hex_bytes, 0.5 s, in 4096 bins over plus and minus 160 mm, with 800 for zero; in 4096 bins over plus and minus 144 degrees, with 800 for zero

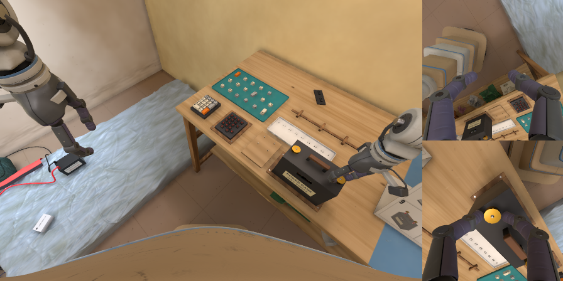R 375 495 186, 0 100 0, -99 0 -12, 27, tips 0 -22 146, 0 21 147. L -261 320 213, 0 100 0, -26 0 97, 47, tips 0 32 146, 0 -32 147. Base. Head 0 57. Camera 643, 0 84 54, 100 0 0

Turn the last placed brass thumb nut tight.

7FE7FF7D9804800498C1F8008008008008008008057FF801800800800A16800800800800800800800800800800800
